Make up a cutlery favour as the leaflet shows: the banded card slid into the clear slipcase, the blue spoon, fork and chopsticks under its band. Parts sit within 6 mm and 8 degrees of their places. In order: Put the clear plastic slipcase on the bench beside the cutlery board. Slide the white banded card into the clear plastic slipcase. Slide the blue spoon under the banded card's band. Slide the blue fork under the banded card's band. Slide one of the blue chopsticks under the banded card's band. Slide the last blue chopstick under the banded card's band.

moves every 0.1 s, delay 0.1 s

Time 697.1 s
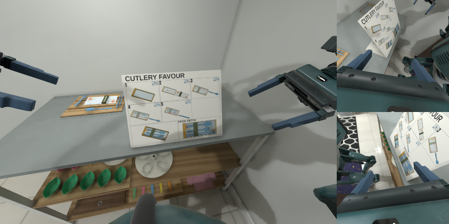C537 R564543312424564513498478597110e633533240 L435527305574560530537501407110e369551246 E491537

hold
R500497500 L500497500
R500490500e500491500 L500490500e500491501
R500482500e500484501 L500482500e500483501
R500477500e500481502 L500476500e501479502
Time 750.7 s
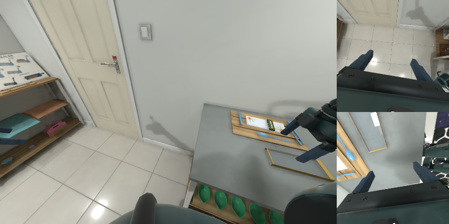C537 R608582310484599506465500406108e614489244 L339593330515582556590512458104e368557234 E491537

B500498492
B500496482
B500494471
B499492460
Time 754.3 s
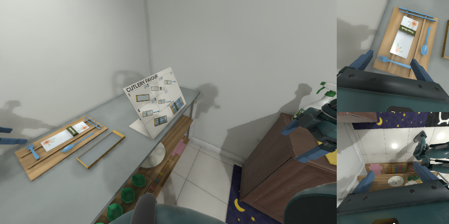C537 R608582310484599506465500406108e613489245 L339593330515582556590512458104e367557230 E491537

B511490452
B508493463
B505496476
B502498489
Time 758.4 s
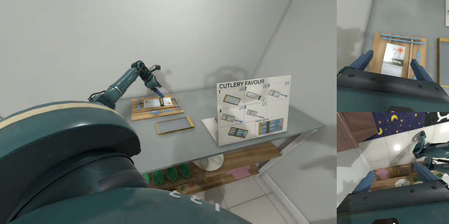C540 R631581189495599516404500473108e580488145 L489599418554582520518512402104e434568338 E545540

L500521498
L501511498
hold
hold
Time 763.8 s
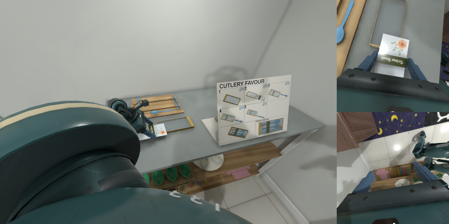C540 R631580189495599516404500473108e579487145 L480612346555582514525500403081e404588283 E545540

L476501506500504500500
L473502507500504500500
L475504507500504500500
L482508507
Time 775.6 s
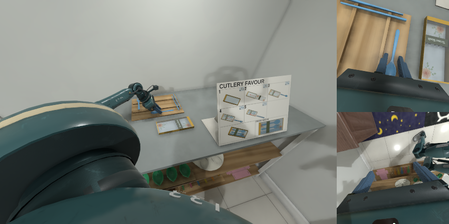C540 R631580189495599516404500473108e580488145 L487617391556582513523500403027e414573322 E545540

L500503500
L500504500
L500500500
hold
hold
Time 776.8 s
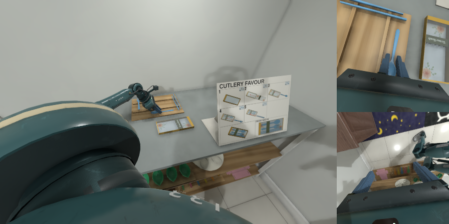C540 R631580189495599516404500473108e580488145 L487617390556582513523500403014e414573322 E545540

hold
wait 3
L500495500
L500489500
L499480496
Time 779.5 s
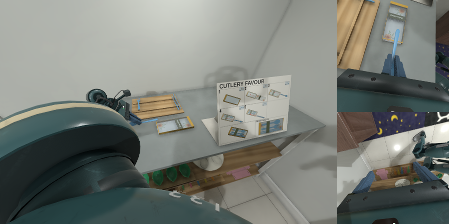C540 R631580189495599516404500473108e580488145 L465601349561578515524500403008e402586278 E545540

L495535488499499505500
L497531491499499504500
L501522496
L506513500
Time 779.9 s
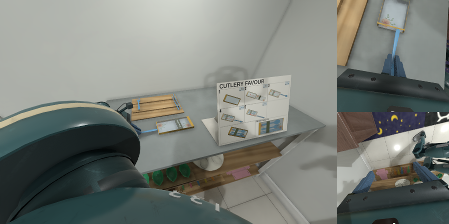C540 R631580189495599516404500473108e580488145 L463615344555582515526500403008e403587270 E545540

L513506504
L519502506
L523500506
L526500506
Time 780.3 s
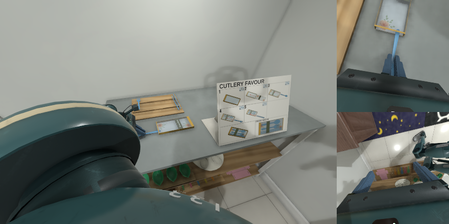C540 R631580189495599516404500473108e580488145 L469618346555582515526500403008e404589273 E545540

L526500507
L523500507
L517500505
L512500503
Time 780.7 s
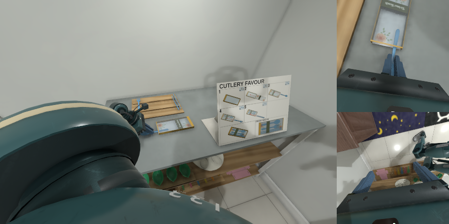C540 R631580189495599516404500473108e580488145 L480618348555582515526500403008e406591281 E545540

hold
hold
hold
hold
hold
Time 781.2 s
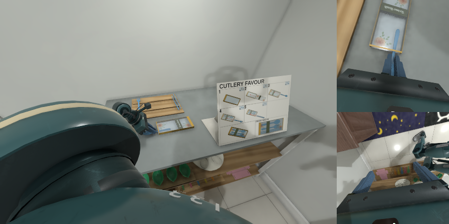C540 R631580189495599516404500473108e580488145 L482618349555582515526500403008e407591283 E545540

L501500500
L502500500
L503500500
L503500500
L503500500
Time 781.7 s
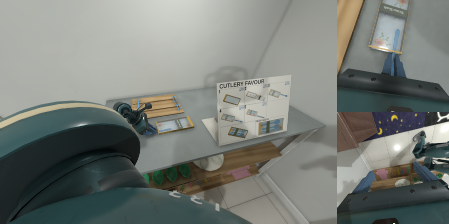C540 R631580189495599516404500473108e580488145 L483618349555582515526500403008e407591284 E545540

L502500500500500500513
hold
hold
hold
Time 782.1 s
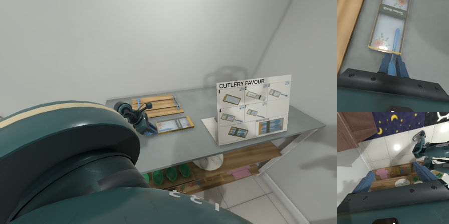C540 R631580189495599516404500473108e580488145 L483618349555582515526500403021e407591284 E545540

L500499500
L499496500500500501500
L497492500499500502479
L493490498498500506500
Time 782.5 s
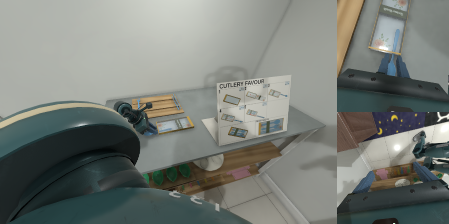C540 R631580189495599516404500473108e580488145 L483617349555582515526500403021e407591285 E545540

L488490497497500510500
L483494496496501514500
L479498495496501517500
L477500494495500519500
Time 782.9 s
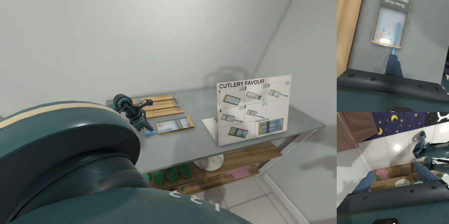C540 R631580189495599516404500473108e580488145 L477614348540591510525500403000e404586290 E545540

L477501494495500519500e495484518
L477503494495500519500
L478505495495500518500
L482510495496500515500
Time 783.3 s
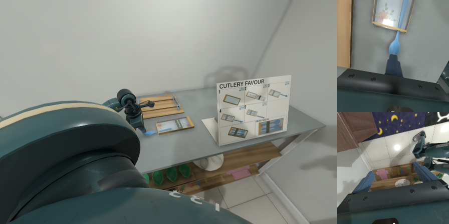C540 R631580189495599516404500473108e580488145 L467614345514599504525500403000e402579298 E545540

L487513496497500511500
L492513498
L497510500499500502500
L501506500
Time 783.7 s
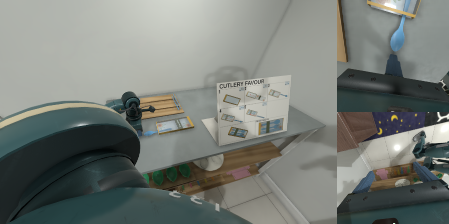C540 R631581189495599516404500473108e580488145 L462619344501600500525500403000e401575302 E545540

L503502501
L506500502
L510499503
L513500503
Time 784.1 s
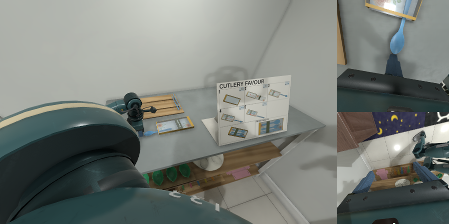C540 R631581189495599516404500473108e580488145 L464620344500600500525500403000e402575303 E545540

L515500504
L516499504
L516499504
L516499504
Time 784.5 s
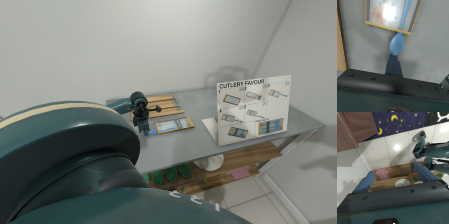C540 R631581189495599516404500473108e580488145 L471620346500600500525500403000e404573310 E545540

L514499504
L513498503
L512498503
L512498503
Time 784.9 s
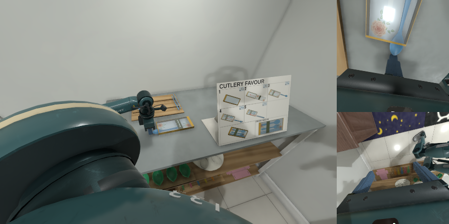C540 R631580189495599516404500473108e580488145 L477620347500600500525500403000e408570316 E545540

L512498503
L512498503
L510499503
L507499502
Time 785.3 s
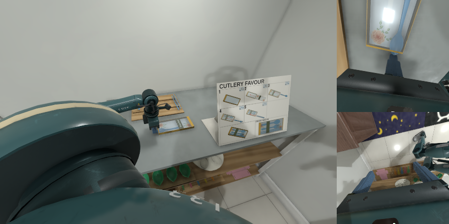C540 R631581189495599516404500473108e580488145 L482619349500600500525499403000e411569321 E545540

L505500502
L503500501
hold
hold
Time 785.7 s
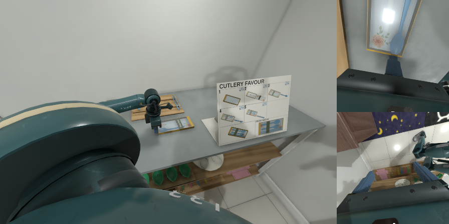C540 R631580189495599516404500473108e580488145 L483619349500600500525499403000e413569323 E545540

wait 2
L499496500
L497491500500501500534
L495485501500502500500
L494481505500504500500
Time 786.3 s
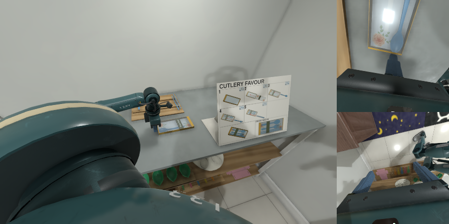C540 R631580189495599516404500473108e580488145 L483616349500600500524500403002e412568323 E545540

L492482512500509500500
L489485519500513500500
L487490524500516500500
L486494527501518500500
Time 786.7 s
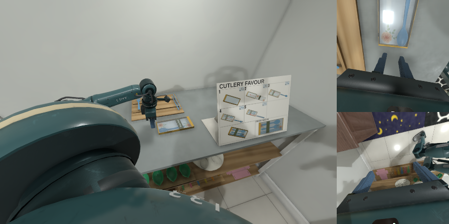C540 R631581189495599516404500473108e580488145 L479609355501600500510499400034e411563324 E545540

L486496527501519499500
L486496527500519499500
L485497528500519500500
L485498527500519500500
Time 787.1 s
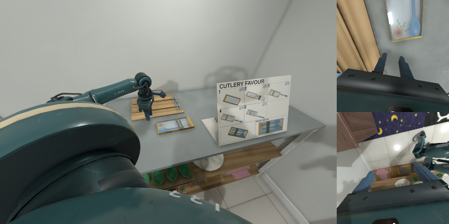C540 R631580189495599516404500473108e580488145 L473607367502600499482500402034e410560325 E545540

L486498527500519500500
L486498527501519499500
L486499527501519499500
L486500527500519500500e505486508
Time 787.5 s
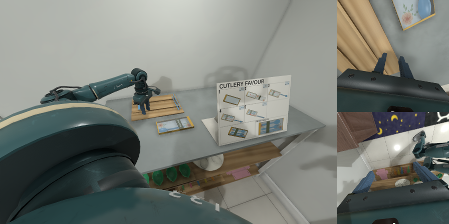C540 R631581189495599516404500473108e580488145 L466607378503600499456500410034e411555327 E545540

L485499528500519500500e507488509
L485500528500519499500e509500508
L485501527500519499500
L486502527500519500500
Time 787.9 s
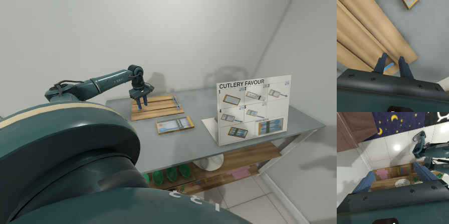C540 R631581189495599516404500473108e580488145 L460607390503600497432500426034e414551330 E545540

L485502527500519500500
L485503526500519500500
L485504527500519500500
L486504527501519500500
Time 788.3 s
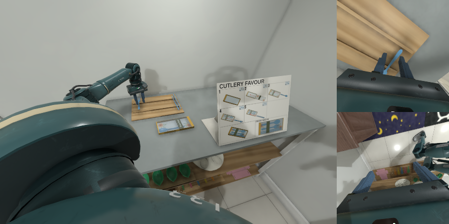C540 R631580189495599516404500473108e580488145 L454608402503600496414500448034e421558335 E545540

L486505526501518500500
L487505523500516501500
L490504518500513501500
L494503512501509500500
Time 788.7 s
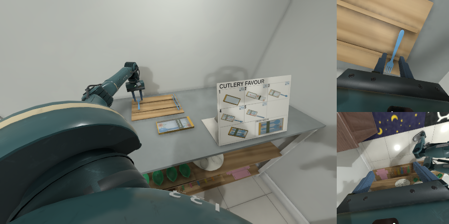C540 R631580189495599516404500473108e580488145 L448609412502600494404500471034e432559340 E545540

L496502506501504500500
hold
hold
hold
hold
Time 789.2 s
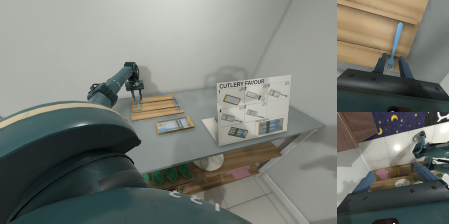C540 R631580189495599516404500473108e580488145 L447610414502600495403501477034e437558343 E545540

L500501500500500500490
L500503501
L500504501499500501500
L500505501
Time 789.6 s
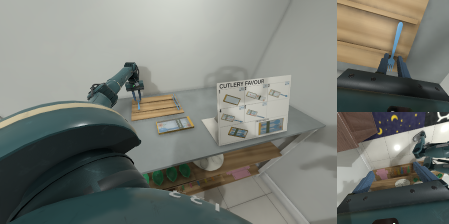C540 R631580189495599516404500473108e580488145 L447611414502600495403500477024e437558343 E545540

L501505501
L500506500
L500506500
L500506500
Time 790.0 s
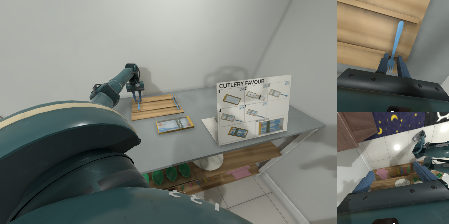C540 R631580189495599516404500473108e580488145 L447613415501600494403500477024e439559343 E545540

L500505500
L500505500
L500504500
L500504500
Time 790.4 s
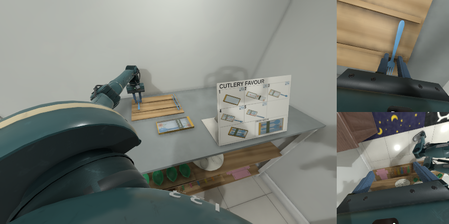C540 R631580189495599516404500473108e580488145 L447615415501600494403500477024e439559343 E545540

L500503500
L500502500
L500502500
L500503500
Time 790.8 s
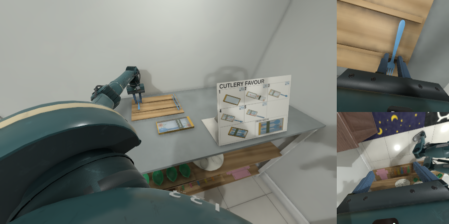C540 R631580189495599516404500473108e580488145 L447616415501600494403500477024e439560343 E545540

L500504500
L500500500
hold
hold
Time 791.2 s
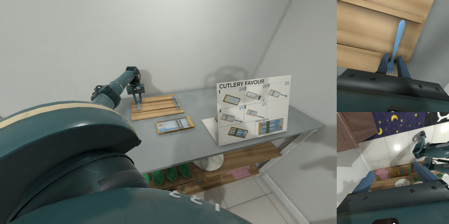C540 R631580189495599516404500473108e580488145 L447616415501600494403499477024e439560343 E545540

hold
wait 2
L500500500500500500476
hold
hold
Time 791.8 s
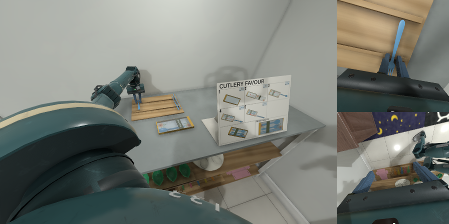C540 R631580189495599516404500473108e580488145 L447616415501600494403500477015e439560343 E545540

hold
hold
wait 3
L500495500
L500489500
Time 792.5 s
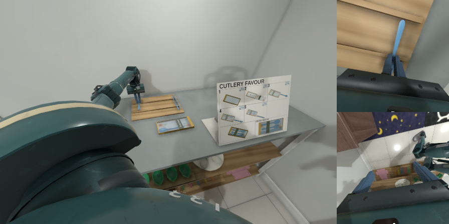C540 R631580189495599516404500473108e580488145 L447616415501600494403499477008e439560343 E545540

L500483501500497500500
L502480501499494500500
L504482502499489500500
L506486502499485499500
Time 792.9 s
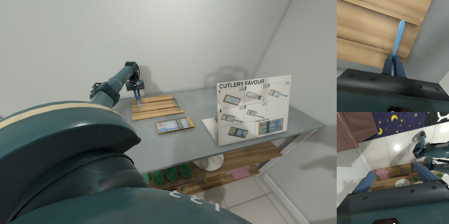C540 R631580189495599516404500473108e580488145 L447609415501600494404499471008e439557344 E545540

L507489502499483499500
L507491501499482499500
L508492500499482500500
L508492498499482500500
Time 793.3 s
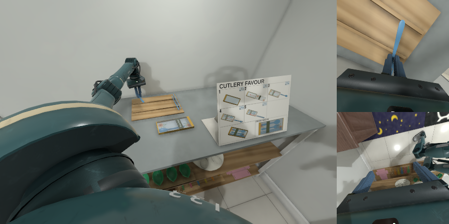C540 R631580189495599516404500473108e580488145 L450604416504600493415500447008e441555345 E545540

L509494494499482499500
L509494491499481499500
L510495488500481499500
L511495485500481499500
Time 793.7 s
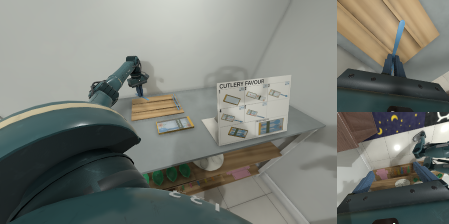C540 R631580189495599516404500473108e580488145 L454602413506600494433500426008e438556343 E545540

L511495482499482499500e481509488
L512495478499482498500
L513497474499481498500
L513497470499481499500
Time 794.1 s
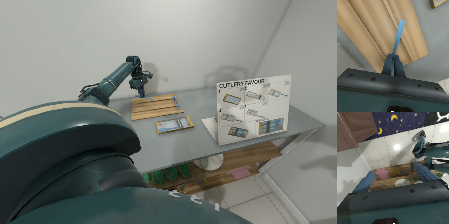C540 R631580189495599516404500473108e579488145 L459600404509600496455501411008e429560339 E545540

L514497467499482499500
L516498464499482498500e475495484
L517498461499482498500e479502483
L516499459499482499500
